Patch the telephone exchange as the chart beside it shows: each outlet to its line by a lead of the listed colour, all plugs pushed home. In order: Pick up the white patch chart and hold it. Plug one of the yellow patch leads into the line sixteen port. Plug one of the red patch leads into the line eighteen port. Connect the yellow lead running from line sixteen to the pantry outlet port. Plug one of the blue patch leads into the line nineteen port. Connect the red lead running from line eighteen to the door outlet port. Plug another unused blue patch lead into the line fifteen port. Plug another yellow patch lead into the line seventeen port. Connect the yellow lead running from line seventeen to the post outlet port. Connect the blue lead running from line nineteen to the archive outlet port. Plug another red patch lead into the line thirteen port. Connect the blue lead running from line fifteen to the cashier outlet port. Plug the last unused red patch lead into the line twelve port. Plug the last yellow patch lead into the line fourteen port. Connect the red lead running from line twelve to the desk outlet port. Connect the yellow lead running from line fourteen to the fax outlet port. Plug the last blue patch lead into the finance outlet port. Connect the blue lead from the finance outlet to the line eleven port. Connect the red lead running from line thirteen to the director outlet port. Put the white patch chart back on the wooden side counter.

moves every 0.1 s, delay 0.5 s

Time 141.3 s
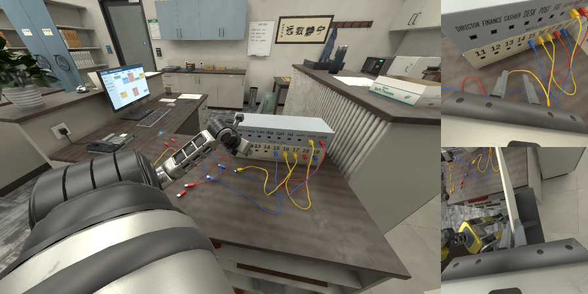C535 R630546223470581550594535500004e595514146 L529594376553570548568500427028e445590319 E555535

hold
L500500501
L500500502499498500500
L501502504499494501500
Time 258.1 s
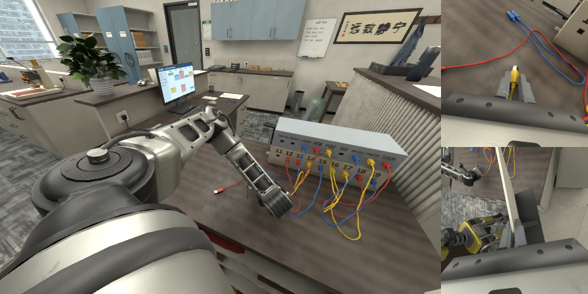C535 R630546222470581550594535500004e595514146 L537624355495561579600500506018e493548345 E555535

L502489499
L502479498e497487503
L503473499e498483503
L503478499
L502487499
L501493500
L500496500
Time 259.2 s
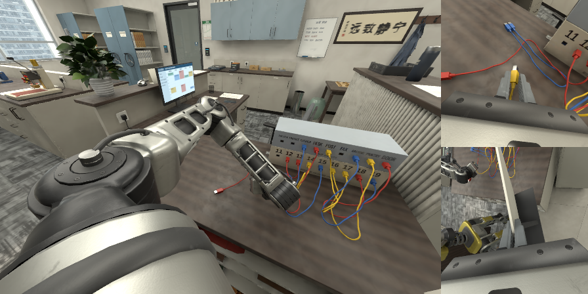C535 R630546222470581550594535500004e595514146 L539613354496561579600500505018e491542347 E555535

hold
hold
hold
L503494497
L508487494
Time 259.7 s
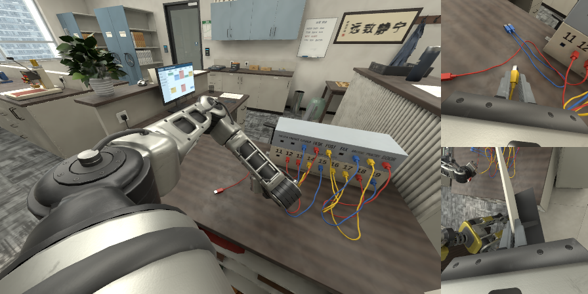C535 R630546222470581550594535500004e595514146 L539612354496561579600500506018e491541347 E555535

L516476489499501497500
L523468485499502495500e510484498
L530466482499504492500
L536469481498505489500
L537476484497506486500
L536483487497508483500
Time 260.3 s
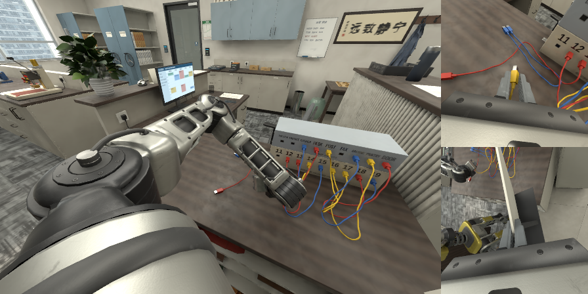C535 R630546222470581550594535500004e595514146 L542608352496561579600499505018e492540346 E555535

L536488488496509481500e503497498
L538490487496509480500e503498499
L541490486496509480500
L542490486496509480500
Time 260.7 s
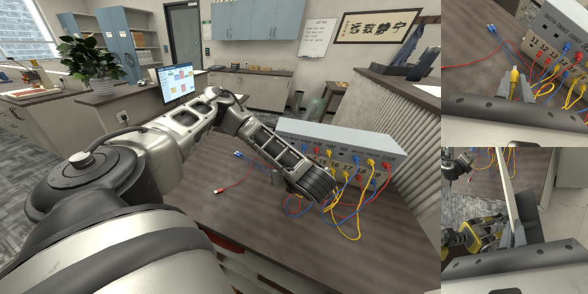C535 R630546222470581550594535500004e595514146 L556594344510563577599485499018e497535345 E555535

L540491487496509480500
L538491490496509480500e502508499
L538493495496509481500e501512499
L539497500497509482500e499522499
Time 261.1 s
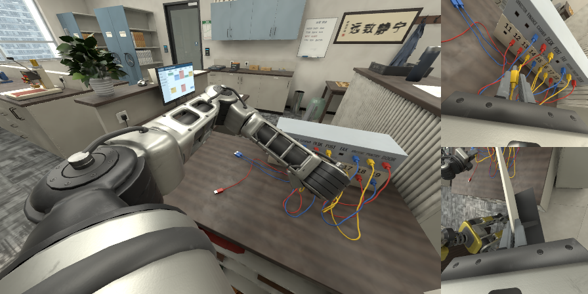C535 R630547222470581550594534500004e595514146 L573589338537560571590457489018e499534344 E555535

R500498500 L540503513497508483500e496533498
L538508526497506485500e494539496
L530511531498505489500e494536495
L522511530499503493500e496528494
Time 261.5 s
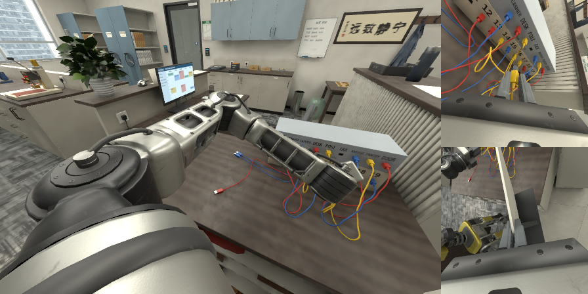C535 R630547222470582550594535500004e595514146 L590584333563549560571432482018e501537343 E555535

L517511530e500521493
L514510528
L510508522
L506506515
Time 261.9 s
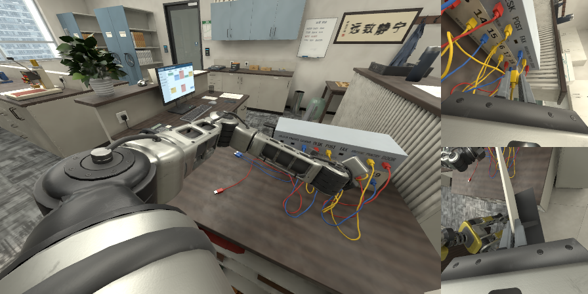C535 R631547222470581550594535500004e595514146 L608586340578535551551417479018e501550342 E555535

L503503509
L501501505
hold
hold
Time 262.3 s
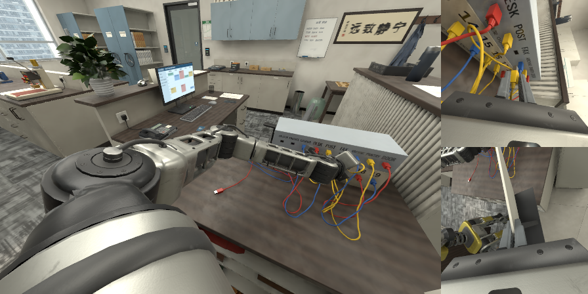C535 R631547222470582550594534500004e595514146 L616590352581532549547414479018e501559339 E555535

hold
hold
hold
L500500500500501500500
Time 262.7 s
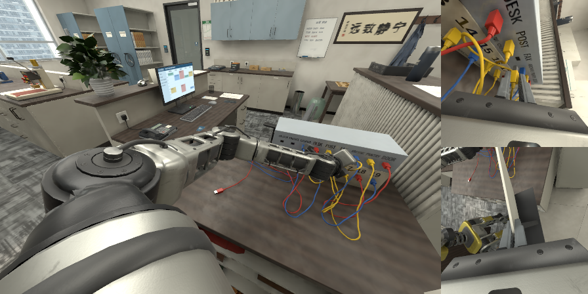C535 R631547222470581550594535500004e595514146 L617592356581532550547414479018e502559338 E555535

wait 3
L499498500501500502500
L499497500503500505500
L500496500505500510500
L500495499507500515500
L500495500508499517500e515478498
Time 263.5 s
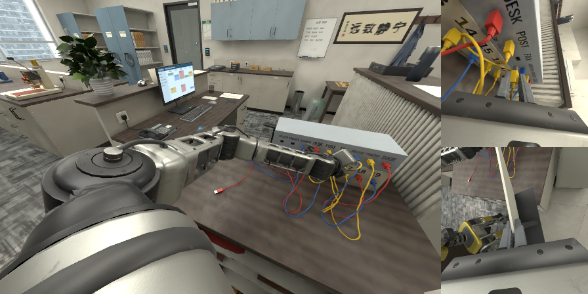C535 R631547222470581550594535500004e595514146 L617592356581532549547414479018e502559338 E555535

L499495500508499518500e517478496
L500495500508500518500e517481494
L500495500508500518500e518482492
L499495500508500518500
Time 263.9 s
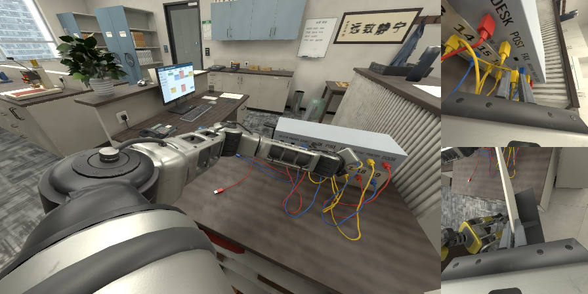C535 R631547222470582550594535500004e595514146 L617590356577538551556422474018e504556339 E555535

L499495500508500518500
L500495501506500515500
L501495502505500510500
L502497506503500505500
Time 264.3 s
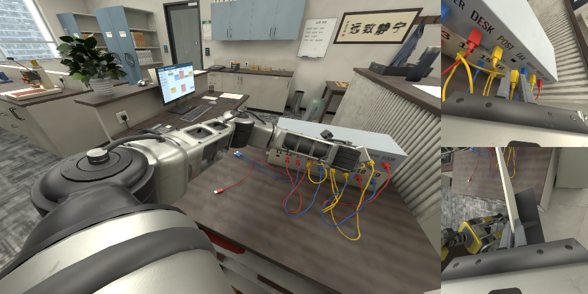C535 R631547222470581550594534500004e595514146 L617588356565551557575444465018e511547337 E555535

L503499509
L503500507500500500500
L502500503
L501500501
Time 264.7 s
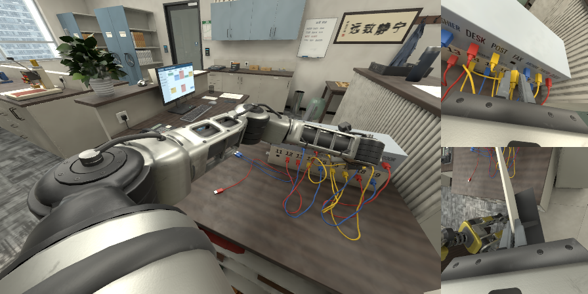C535 R631547222470581550594535500004e595514146 L617586356551558563586467460018e518541333 E555535

hold
hold
hold
hold
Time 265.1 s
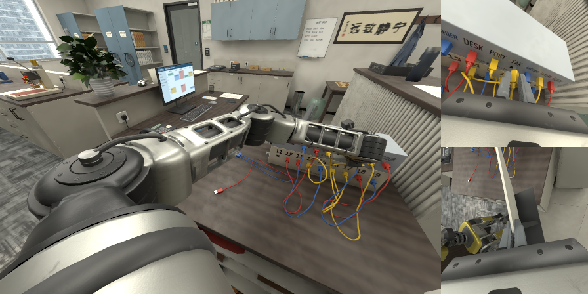C535 R631547222470581550594535500004e595514146 L618586359549559564587471460018e520541331 E555535

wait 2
L500500500499500498500
L500501500498500495500
L500503501496500491500
L500504501494500488500
L499504500492500486500
L500503500492500484500e485508510
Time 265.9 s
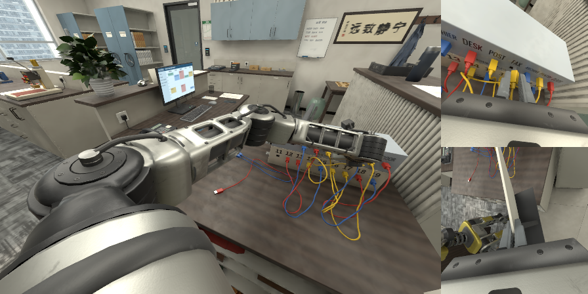C535 R631547222470581550594535500004e595514146 L618586359550559564587471460018e520541331 E555535

L500504500492500484500
L500504500492500484500
L500504500492500484500
L500503500492500484500
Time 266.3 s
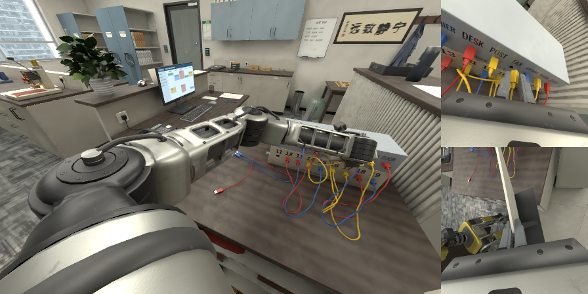C535 R631547222470581550594535500004e595514146 L618587359557556561582458462018e517543334 E555535

L500503500493500485500
L499504501494500487500
L500504500496500491500
L500503500498500495500
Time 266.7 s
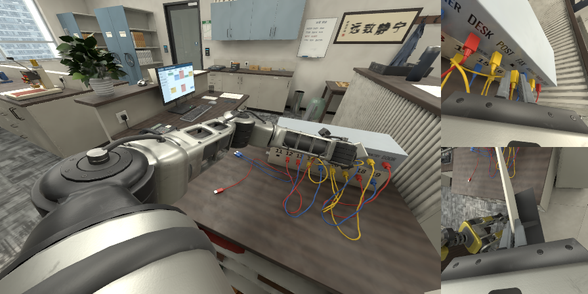C535 R631546222470581550594535500004e595514146 L619589359569548554569435469018e510548337 E555535

L500502500499500497500
hold
L500501501
hold
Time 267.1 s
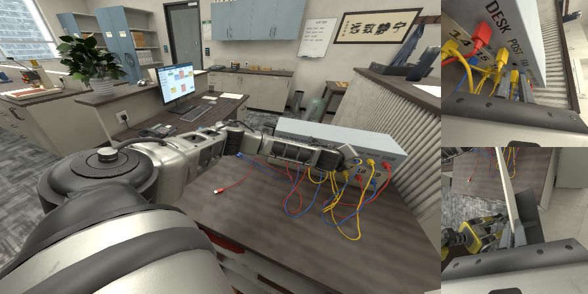C535 R631546222470581550594535500004e595514146 L619590359579537549553418478018e505556338 E555535

hold
hold
hold
hold
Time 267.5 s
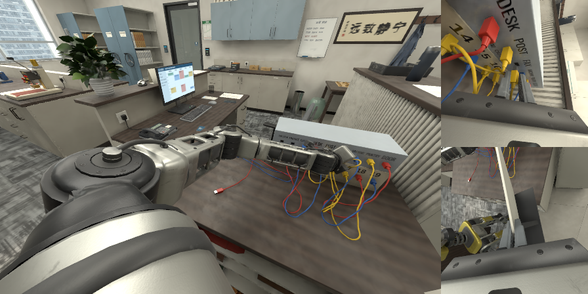C535 R631546222470581550594535500004e595514146 L619591359581534549548415480018e504558338 E555535

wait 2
L500500500499501500500
L500500501e501496501
L501500504e502496500
L502500505e503499499
L502500505e503500499
L502499505e503500499
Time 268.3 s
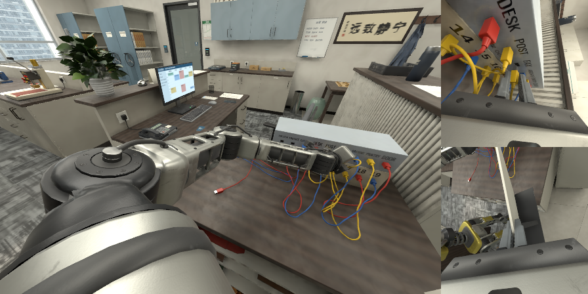C535 R631546222470581550594535500004e595514146 L619591360580534549549415479018e504558338 E555535

L502500507e503499499
L503501508e504497499
L503501510
L504501512
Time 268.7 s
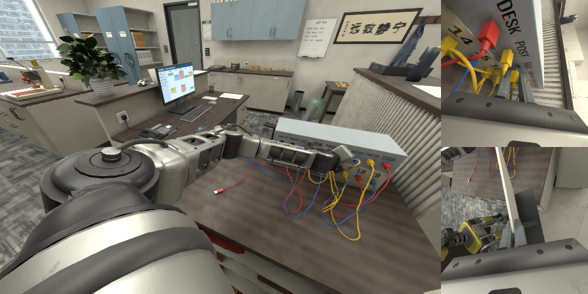C535 R631547222470581550594534500004e595514146 L619592361581535548548415480018e504558338 E555535

L505501515
L506501516
hold
hold
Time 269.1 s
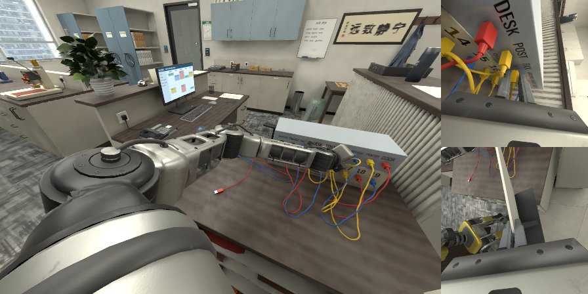C535 R631547222470581550594534500004e595514147 L620592362581535547548415480017e505557338 E555535

hold
hold
L503501513501498498500
L502500510500499497500
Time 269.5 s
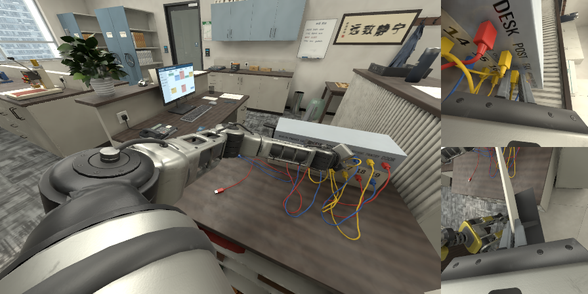C535 R631546222470581550594534500004e596514147 L621592362582535545548414480018e506557339 E555535

L501500507499500497500
L500500505498501496500
L499500502498501496500e494512498
L498500500499501496500
